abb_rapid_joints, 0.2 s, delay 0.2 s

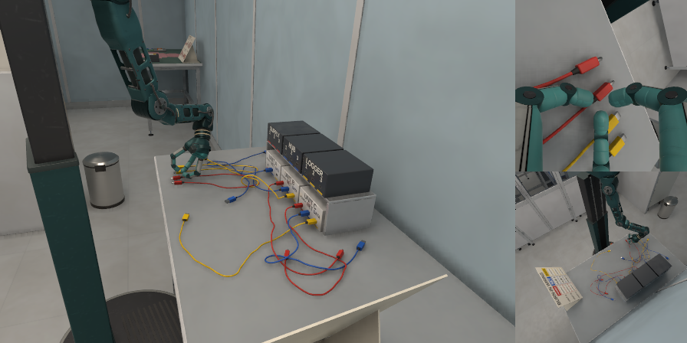R joints -27 11 68 -20 -109 -96, 273 118 22, -59 9 -80, -26 92 30, 21, tips 0 -19 136, 16 9 136, -16 9 136. Torso joints 827. Base. Camera -112 -1034 596, 48 77 -42, 85 -52 3
MoveAbsJ [-27.4,10.9,68.0,-20.4,-108.9,-96.0], vmax, fine, tool0;
g_MoveTo 21.2;
Set_thumb [0.0,-19.1,136.3];
Set_index [16.2,9.4,136.3];
Set_middle [-16.3,9.4,136.1];
Set_torso [827.2];
Set_base [0.0,0.0,0.0];

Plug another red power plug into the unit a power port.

MoveAbsJ [-29.1,9.7,66.3,-19.3,-106.7,-93.4], vmax, fine, tool0;
g_MoveTo 21.3;
Set_thumb [0.0,-19.0,136.9];
Set_index [16.5,9.4,136.5];
Set_middle [-16.6,9.4,136.3];
Set_base [0.1,0.0,0.0];
